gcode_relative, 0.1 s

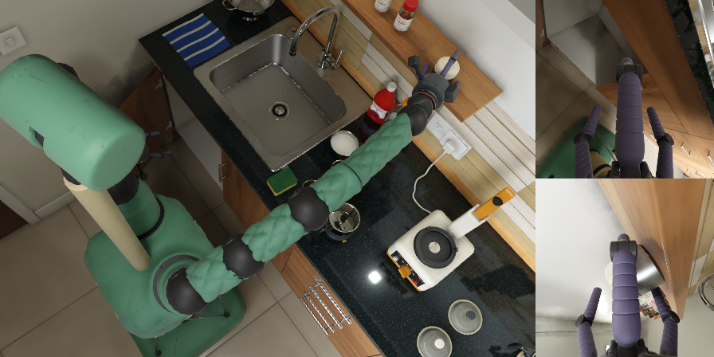R 921 -123 1452, 94 30 -17, -16 -5 -99, 95. L 257 422 843, 80 5 -60, 60 -16 78, 88. Camera -5 -418 2508, 28 27 -92, 80 -60 7

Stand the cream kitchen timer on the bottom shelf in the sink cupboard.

T1 G91 G1 X0.0 Y0.0 Z0.0 A0.0 B0.0 C0.0 S54.9
